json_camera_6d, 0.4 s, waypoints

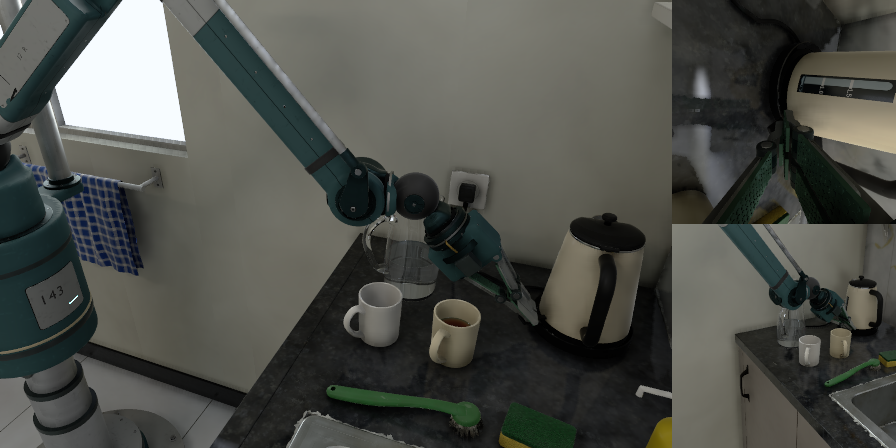R 354 159 906, 71 69 17, 66 -56 -50, 0. Camera 640, -1 -88 -48
{"arm": {"position": [0.354, 0.159, 0.906], "rotation": [0.254, -0.466, 0.848, 0.659, -0.558, -0.504], "gripper": 0.000}}

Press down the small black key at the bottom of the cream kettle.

{"arm": {"position": [0.355, 0.164, 0.909], "rotation": [0.253, -0.466, 0.848, 0.662, -0.555, -0.503], "gripper": 0.000}}
